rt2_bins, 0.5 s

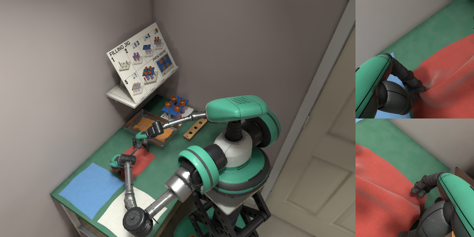R 527 206 36, -3 8 -100, 91 42 1, 71, tips 15 4 125, 24 89 126, 6 90 125, -10 40 66, -22 39 60. L 458 370 56, 5 -12 -99, -95 -31 -1, 0, tips 11 -46 120, 25 -47 125, 6 -60 123, -10 -43 56, -22 -42 51. Base. Camera -395 659 1273, 56 -44 -70, -61 -79 1

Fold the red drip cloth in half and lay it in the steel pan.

0 127 128 119 128 128 126 67 128 128 128 128 128 128 128 128 128 128 128 128 128 128 128 128 128 126 122 126 126 255 128 128 128 128 128 128 128 128 128 128 128 128 128 128 128 128 128 128
